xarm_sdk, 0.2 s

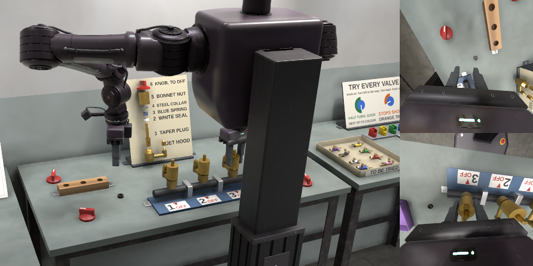R 263 -106 107, 0 0 -100, -21 98 0, 35. L 301 283 156, 0 0 -100, 93 -38 0, 32. Base. Camera -1121 741 896, 82 -42 -40, -43 -90 6
right.set_servo_cartesian([263.0, -105.9, 106.5, -180.0, 0.2, -168.0])
right.set_gripper_position(270)
left.set_servo_cartesian([301.2, 283.5, 155.8, -180.0, 0.1, 67.8])
left.set_gripper_position(248)
base.move(0.0, 0.0, 0.0)

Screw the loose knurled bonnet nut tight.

right.set_servo_cartesian([263.0, -105.7, 108.1, -179.9, 0.1, -167.8])
right.set_gripper_position(371)
left.set_servo_cartesian([301.0, 283.7, 155.7, -180.0, 0.1, 67.8])
base.move(-0.1, 0.0, 0.0)
